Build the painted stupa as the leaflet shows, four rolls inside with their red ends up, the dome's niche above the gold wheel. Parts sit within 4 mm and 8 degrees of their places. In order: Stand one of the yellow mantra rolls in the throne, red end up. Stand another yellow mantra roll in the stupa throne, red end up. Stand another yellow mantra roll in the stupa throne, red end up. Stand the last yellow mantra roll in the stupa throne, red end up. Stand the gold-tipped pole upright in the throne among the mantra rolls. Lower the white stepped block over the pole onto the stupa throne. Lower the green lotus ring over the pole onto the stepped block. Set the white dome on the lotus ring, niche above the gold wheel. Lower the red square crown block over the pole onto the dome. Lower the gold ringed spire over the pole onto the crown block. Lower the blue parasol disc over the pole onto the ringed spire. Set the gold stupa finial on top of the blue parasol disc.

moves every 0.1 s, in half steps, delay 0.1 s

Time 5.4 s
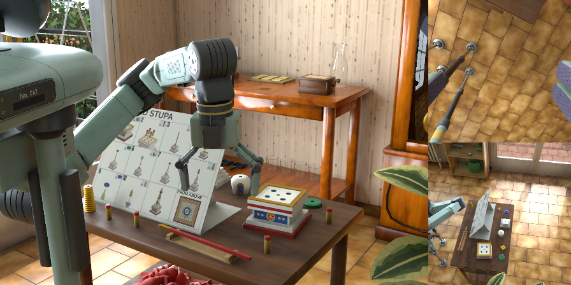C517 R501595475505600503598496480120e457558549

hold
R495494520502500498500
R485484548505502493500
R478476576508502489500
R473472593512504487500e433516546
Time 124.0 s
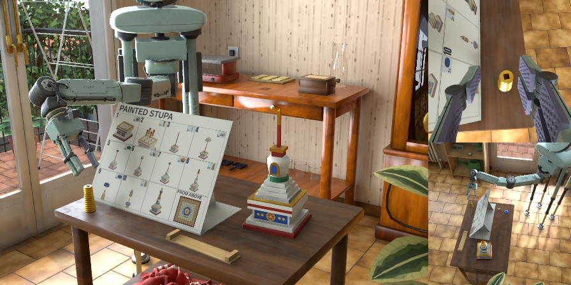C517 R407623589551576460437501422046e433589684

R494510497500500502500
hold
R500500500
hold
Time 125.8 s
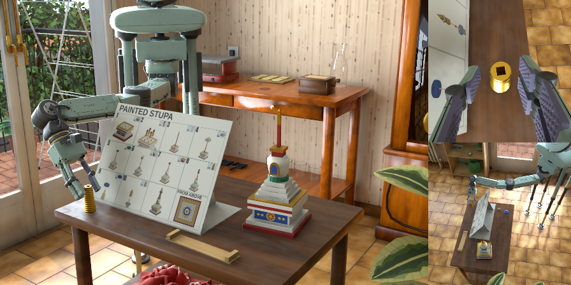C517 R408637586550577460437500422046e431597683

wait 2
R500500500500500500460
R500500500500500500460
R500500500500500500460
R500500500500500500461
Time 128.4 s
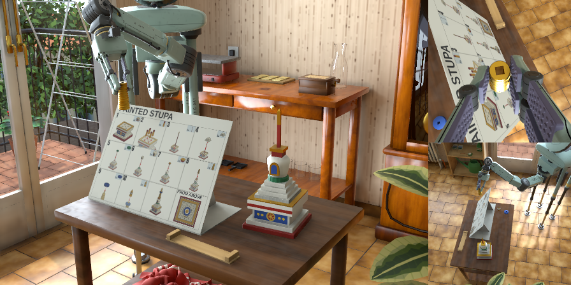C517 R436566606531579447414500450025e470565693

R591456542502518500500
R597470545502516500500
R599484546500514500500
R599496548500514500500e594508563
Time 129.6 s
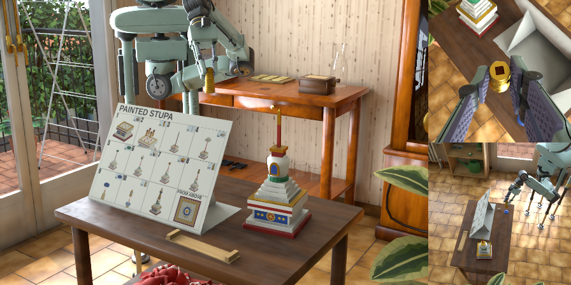C517 R496566642515578439403500477025e523573737

R585538562500504500500
R585538562500506500500
R583538562500506500500
R584540564498506500500
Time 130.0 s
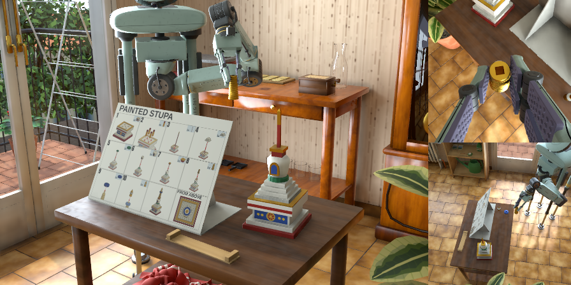C517 R515574656512577438402500481025e532585754

R577536557
R566532549500504500500e507552551
R542520532
R520508515
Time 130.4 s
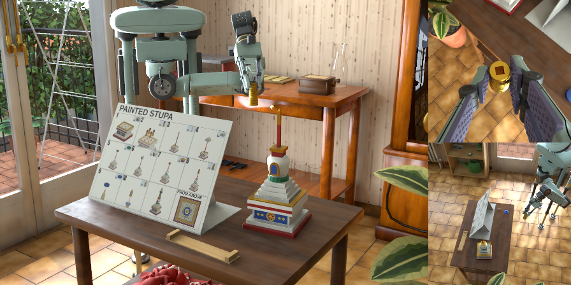C517 R530582668510576436401500485025e535598769

hold
hold
hold
hold
B500503498
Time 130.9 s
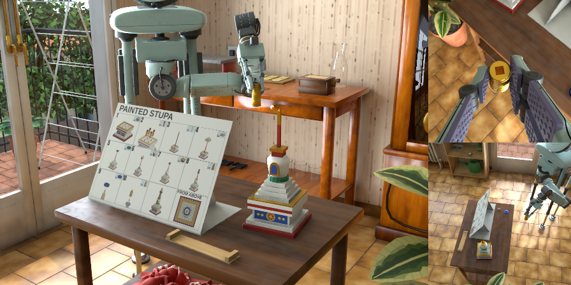C517 R531582669510577437401500485025e535599770

B501506495
B501509493
R500500500 B501512491
B502515488
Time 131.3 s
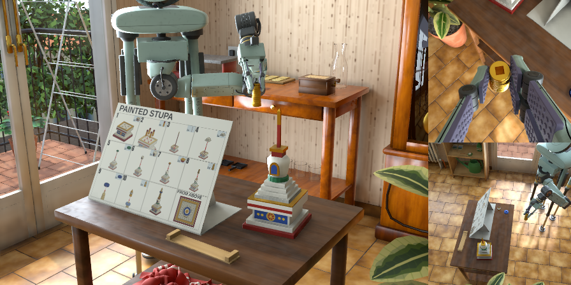C517 R532582667509577436401500486025e537599769

B502518486
B502520484
B503523481
B503525480
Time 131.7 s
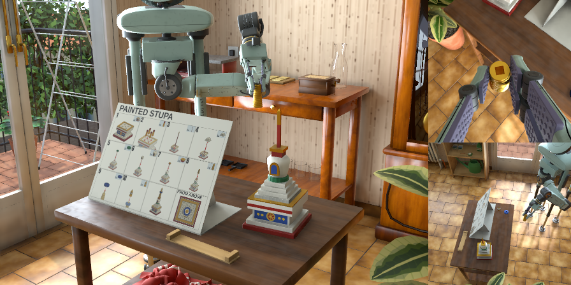C517 R532582664507577436400500490025e542599766

B504528478
B504531476
B504532474
B504534472
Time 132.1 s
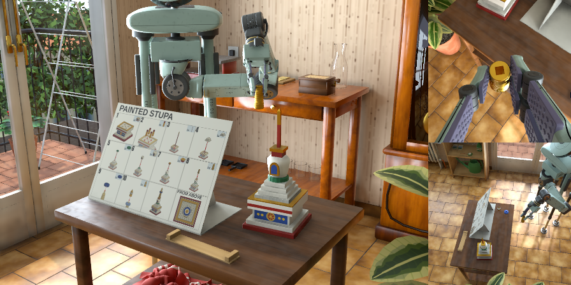C517 R533582658502577436400500497025e550599759

B505537471
B505539470
B505540468
B506541467
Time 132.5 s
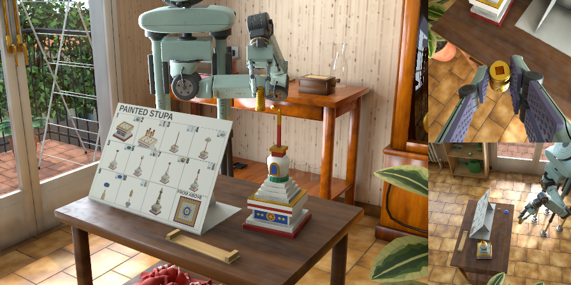C517 R534582651497577436400500506025e559599750

B506542466
B506543465
B506544465
B506545464
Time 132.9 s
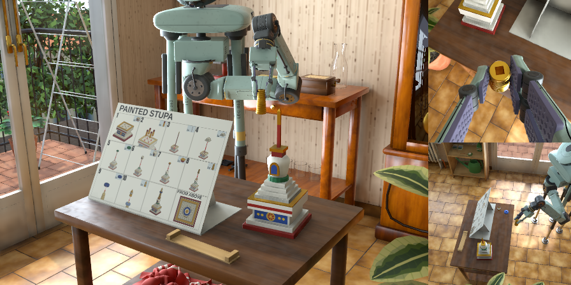C517 R534582642490577437401500516025e569599738

B506545464
B506545465
B506544465
B506544465
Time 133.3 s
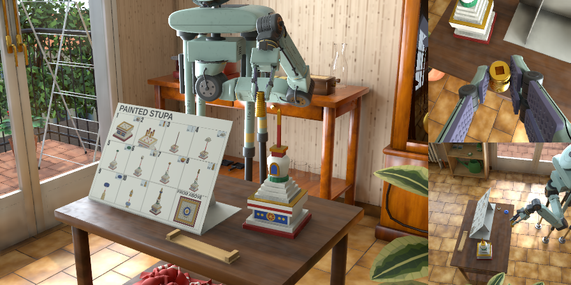C517 R533582632483577438404500527025e578599724

B506544464
B506544465
B506543466
B506542467
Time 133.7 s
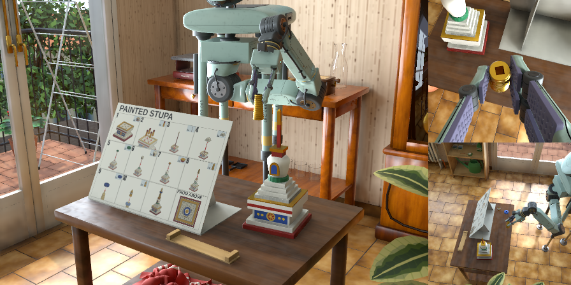C517 R531582623476577440407500537025e586599709

B506540467
B505538469
B505538470
B504536472
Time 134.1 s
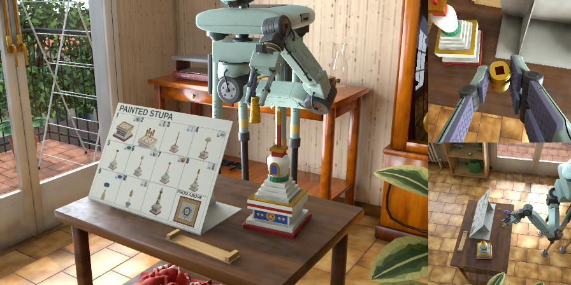C517 R527582615471577443411500546025e591599695

B504534473
B504532474
B504530476
B504527478
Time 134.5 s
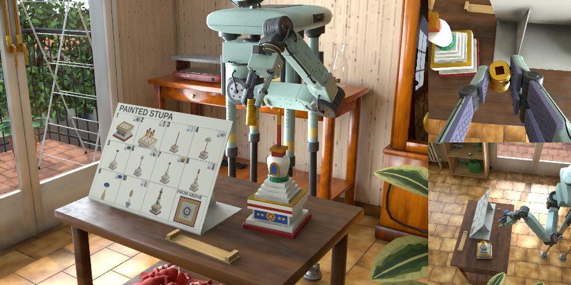C517 R525582609466577446415500553025e595599683

B503525480
B503522482
B502519485
B502517487
